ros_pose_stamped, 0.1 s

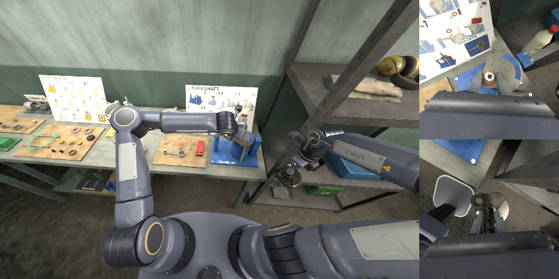R 352 -334 442, 0 0 -100, 54 -84 1, 23. L 519 -97 470, 50 -33 -80, -55 -84 0, 30. Base. Head 4 51. Camera 49 3 997, 63 5 -78, 7 -100 0
right_pose: {position: {x: 0.3517, y: -0.3336, z: 0.4420}, orientation: {x: 0.959, y: 0.283, z: 0.002, w: 0.002}}
right_gripper: {position: 0.0235}
left_pose: {position: {x: 0.5191, y: -0.0973, z: 0.4702}, orientation: {x: 0.910, y: -0.273, z: 0.300, w: 0.089}}
left_gripper: {position: 0.0303}
base: {forward: 0.0000, left: 0.0000, turn_left: 0.000}
head: {pan: 0.070, tilt: 0.889}

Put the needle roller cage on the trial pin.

right_pose: {position: {x: 0.3518, y: -0.3334, z: 0.4455}, orientation: {x: 0.959, y: 0.283, z: 0.001, w: 0.003}}
right_gripper: {position: 0.0000}
left_pose: {position: {x: 0.5108, y: -0.0900, z: 0.4902}, orientation: {x: 0.909, y: -0.277, z: 0.299, w: 0.090}}
left_gripper: {position: 0.0603}
base: {forward: -0.0001, left: 0.0000, turn_left: 0.000}
